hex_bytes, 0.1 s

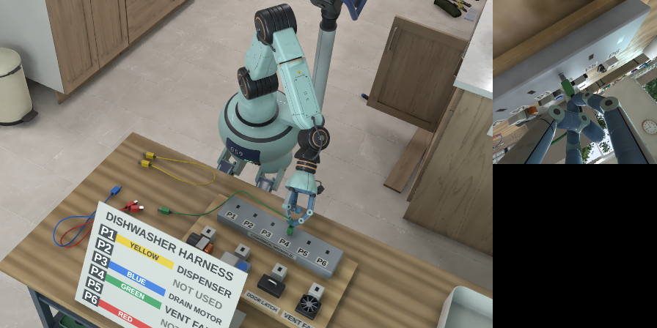R 238 1222 940, -20 62 -76, 22 -73 -65, 10, tips 0 29 101, 6 1 142, -5 -1 140. Base. Camera 1333, 6 72 69, 100 -9 0

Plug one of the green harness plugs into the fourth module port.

7FA80A7F6800800800D5B800800800800800800800800800800800800
